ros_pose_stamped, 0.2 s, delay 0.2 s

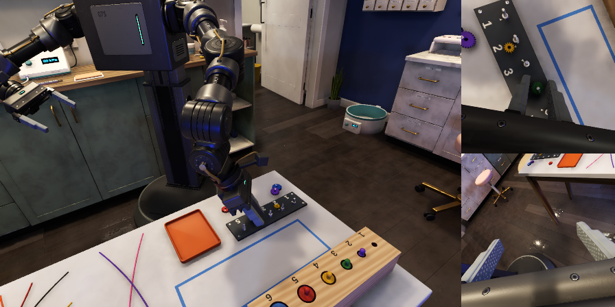R 466 -56 212, -9 84 -53, 97 -5 -25, 110. L 577 580 28, -8 48 -88, 99 16 0, 25. Camera 1010 652 487, -81 -25 -53, -26 97 -6
right_pose: {position: {x: 0.4661, y: -0.0563, z: 0.2122}, orientation: {x: -0.675, y: -0.556, z: -0.266, w: 0.405}}
right_gripper: {position: 0.1100}
left_pose: {position: {x: 0.5771, y: 0.5799, z: 0.0283}, orientation: {x: -0.626, y: -0.739, z: -0.161, w: 0.190}}
left_gripper: {position: 0.0248}

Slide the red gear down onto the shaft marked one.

left_pose: {position: {x: 0.5774, y: 0.5785, z: 0.0367}, orientation: {x: -0.625, y: -0.740, z: -0.161, w: 0.191}}
